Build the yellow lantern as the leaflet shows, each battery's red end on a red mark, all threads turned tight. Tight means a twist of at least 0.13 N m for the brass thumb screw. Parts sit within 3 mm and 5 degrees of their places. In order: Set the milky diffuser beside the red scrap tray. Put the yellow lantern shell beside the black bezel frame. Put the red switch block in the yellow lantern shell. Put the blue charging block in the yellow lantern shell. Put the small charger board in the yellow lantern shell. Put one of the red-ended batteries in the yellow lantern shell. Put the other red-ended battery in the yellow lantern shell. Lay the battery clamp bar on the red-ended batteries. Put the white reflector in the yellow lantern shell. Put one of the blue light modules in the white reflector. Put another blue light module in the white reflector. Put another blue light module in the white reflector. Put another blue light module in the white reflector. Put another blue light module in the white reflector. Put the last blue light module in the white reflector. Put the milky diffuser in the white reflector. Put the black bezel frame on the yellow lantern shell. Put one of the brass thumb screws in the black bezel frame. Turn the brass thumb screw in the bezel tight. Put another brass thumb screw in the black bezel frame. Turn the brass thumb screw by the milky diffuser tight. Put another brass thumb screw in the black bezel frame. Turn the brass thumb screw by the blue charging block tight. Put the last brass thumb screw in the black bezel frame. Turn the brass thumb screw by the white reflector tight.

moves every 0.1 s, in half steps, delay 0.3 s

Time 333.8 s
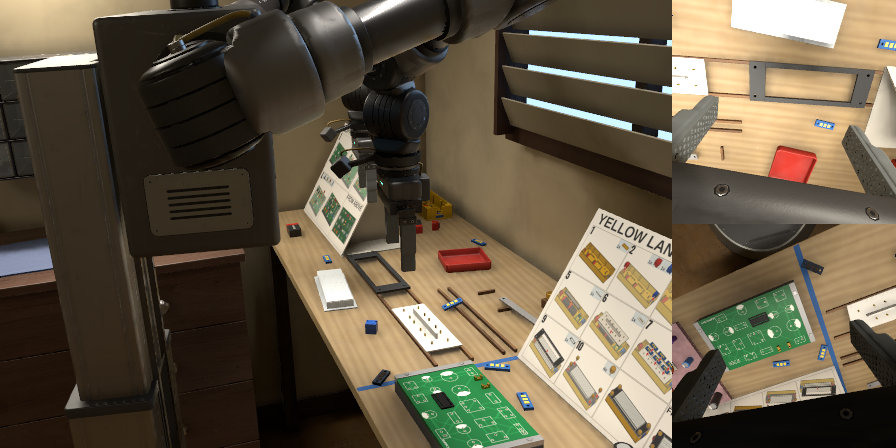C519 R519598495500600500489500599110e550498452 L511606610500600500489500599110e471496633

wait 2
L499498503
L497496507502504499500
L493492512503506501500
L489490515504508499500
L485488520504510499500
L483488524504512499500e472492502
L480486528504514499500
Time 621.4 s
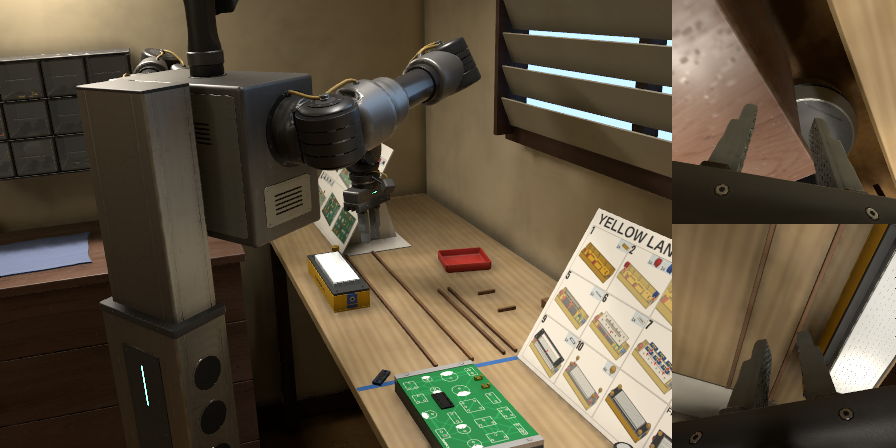C519 R518638619507600498434503425024e559537592 L430637670500600500590500456047e383542698

R624502415495484489500
R622502416493484490500
R624502415492486488500e554494398
R625502417492486488500e547494395
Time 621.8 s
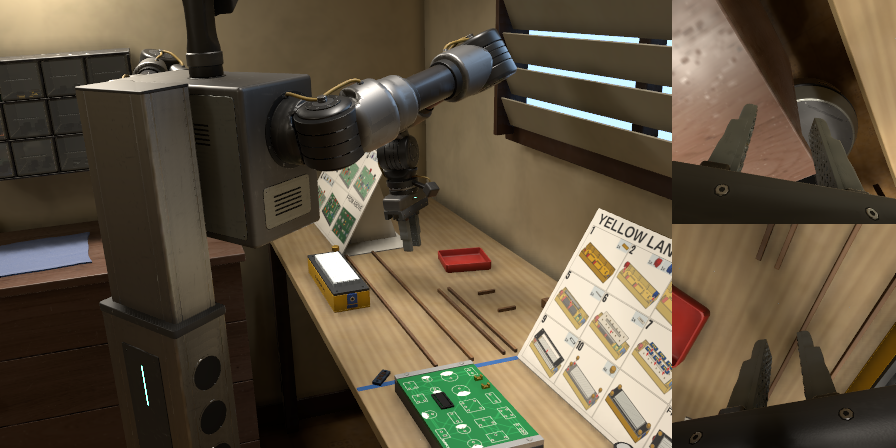C519 R538638606513599495441504419024e569535579 L429637670500600500590500456047e382542698

R625502417492486488503e540496395
R622504416493486490500e537504387
R624502415493486490500e530504385
R624502415493486490500e525516381
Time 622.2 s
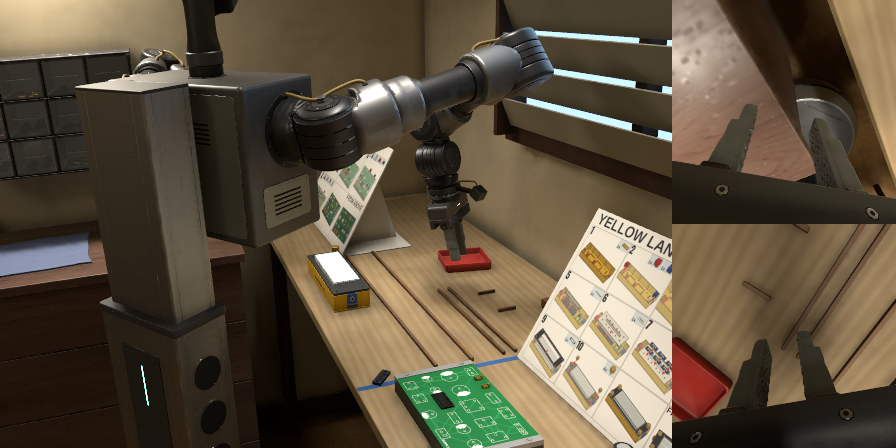C519 R562639590520598493450504414024e580535560 L429636670500600500590500456047e382542698

R620502417492486488500e519526383
R611504424492486491500e512530397
R598506435492488491500
R572510453495492493500e503524444
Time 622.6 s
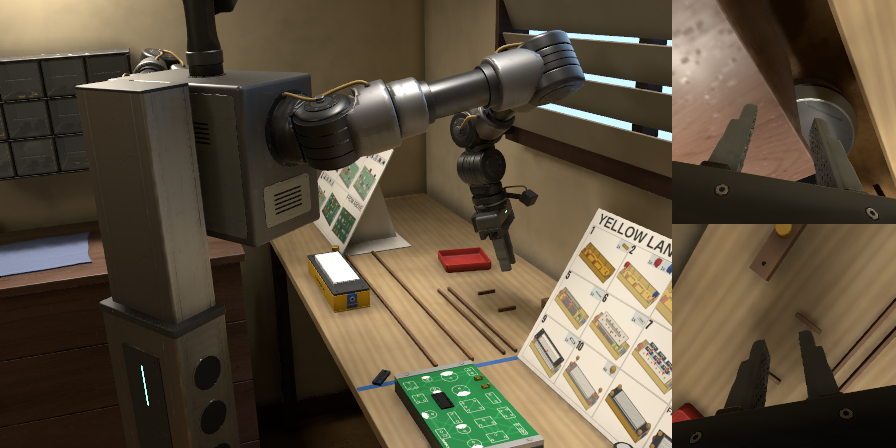C519 R584640574526596491458503409027e587536538 L429637670500600500590500456047e382542699

R544512472497494495500e503528462
R520510486
hold
hold
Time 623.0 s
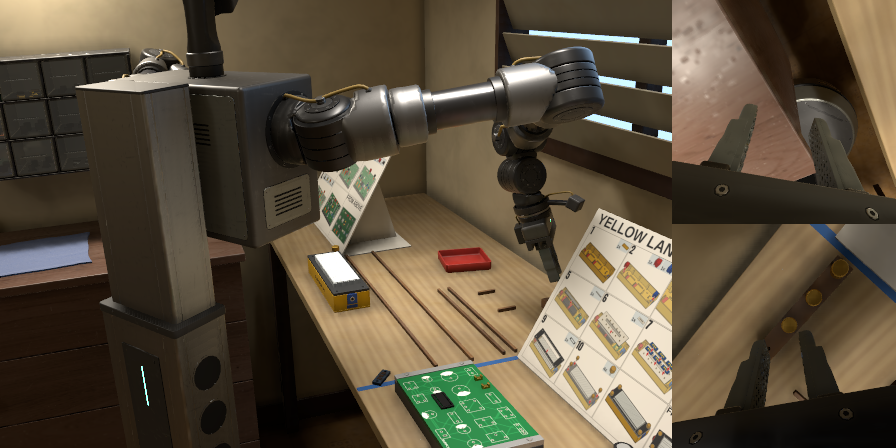C519 R604641561532594488465500406027e588542520 L429636670500600500590500456047e383542698

hold
hold
hold
R500518500
R500536500
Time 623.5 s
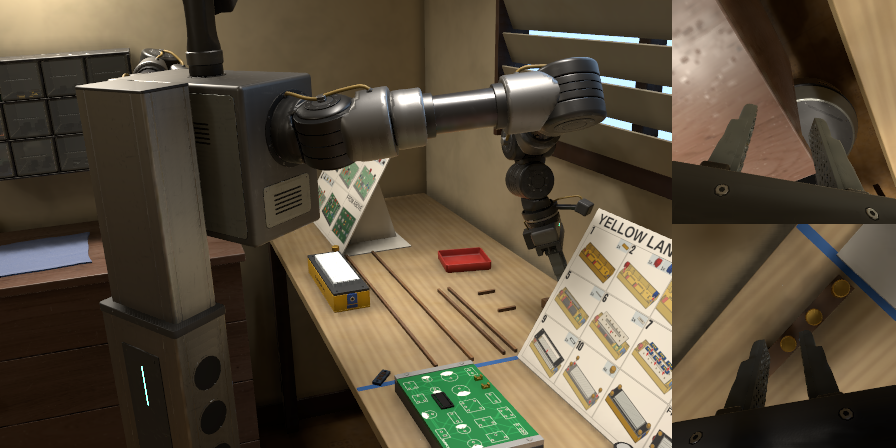C519 R606642560533594488466500406027e588544519 L429637670500600500590500456047e383542699

R500550500
R500550500e503542505
R499540498502500499500
R499526498
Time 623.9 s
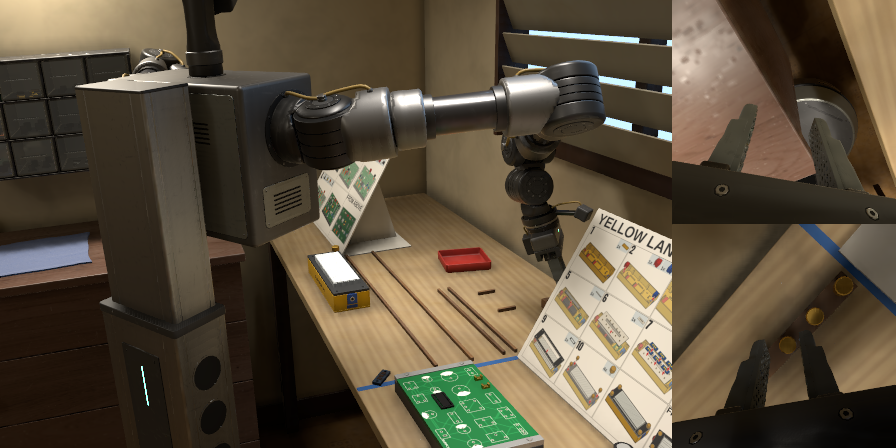C519 R606647560533594488466499406027e589547520 L429637670500600500590500456047e383542699

hold
R498504501
hold
hold
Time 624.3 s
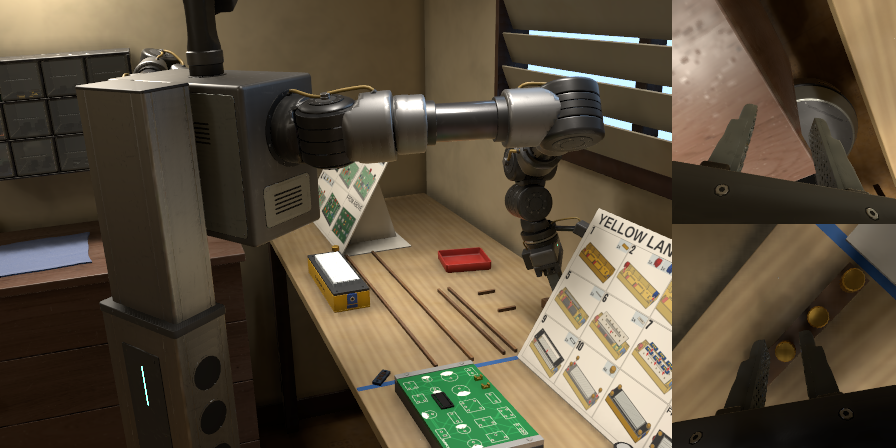C519 R605653560533594488466500406027e589552520 L429636670500600500590500456047e383542699

hold
R500500500500500500473
hold
hold
hold
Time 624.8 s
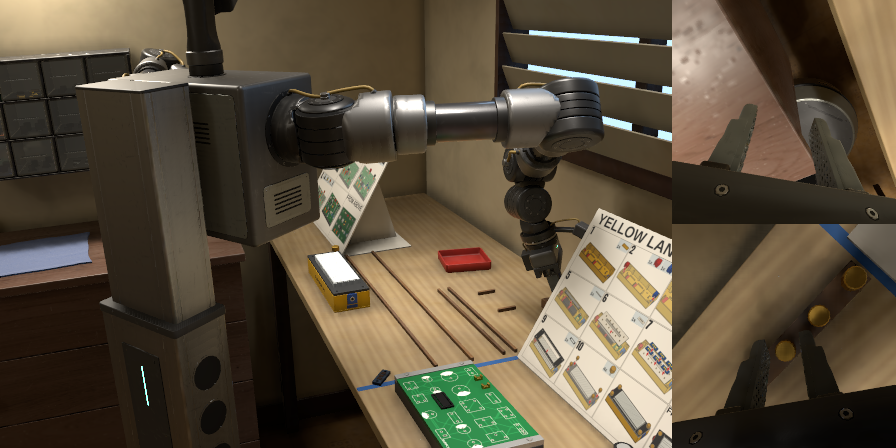C519 R605653560533594488466500406027e589552520 L429637670500600500590500456047e383542699

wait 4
R500474500
R498448501498498501500
R484426509496488505500
R465426519491474508500
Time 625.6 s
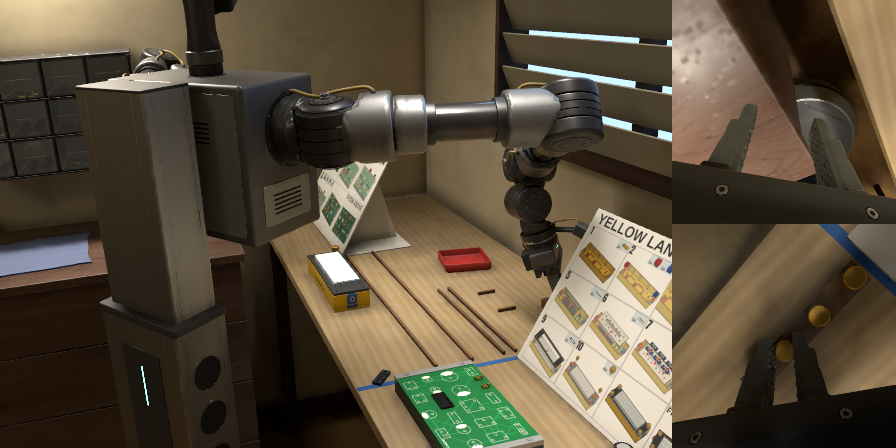C519 R605653560533594488466500406017e589551520 L429637670500600500590500456047e383542699

R441448533485456513500
R424474545481442518500
R416490550479432522500e497480570
R411496551480430524500e495482571
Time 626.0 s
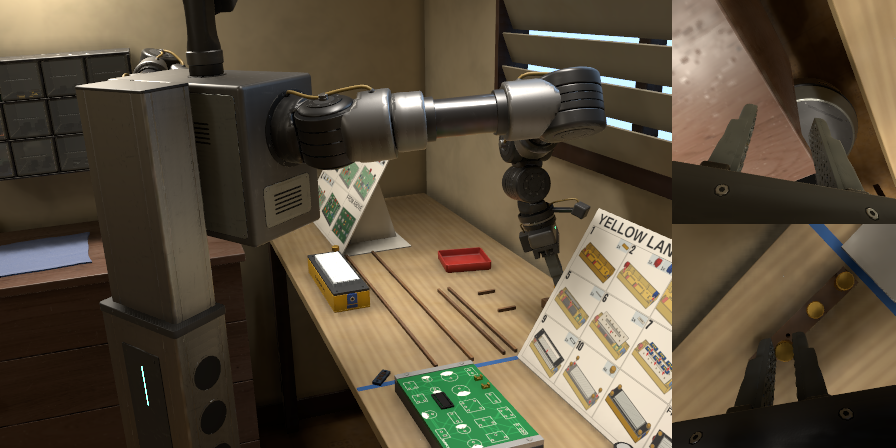C519 R603642561532594489474498404017e589546518 L429636670500600500590500456047e383542699

R412494548484430523500e494484565
R409494551485428525500e492488566
R410494549487428523500
R413496550489428522500
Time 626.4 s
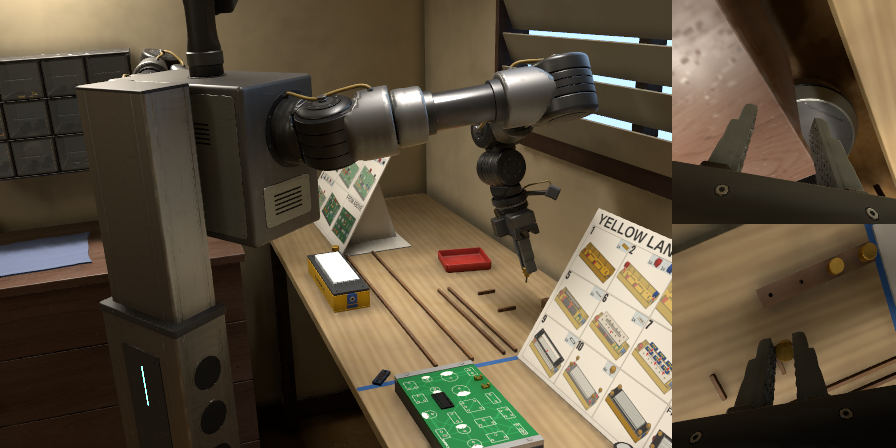C519 R586639571524596488520483404017e588541533 L429637670500600500590500456047e383542698

R411496551490428521500
R413494550490430521500
R410494549491428523500
R413494550494428523500e478492566
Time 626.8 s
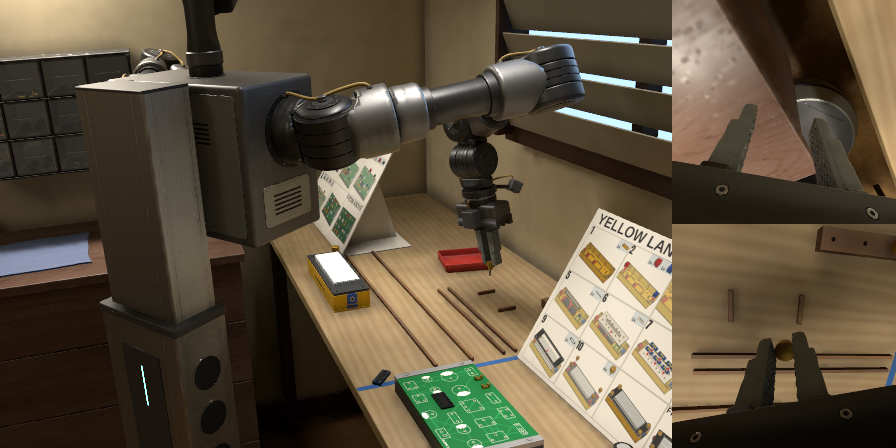C519 R569637581515598489564482425017e586540545 L429637670500600500590500456047e383542698

R411494551496428522500e474492569
R411494551497428521500e475494566
R410494549500428522500e473498562
R412494548501428523500
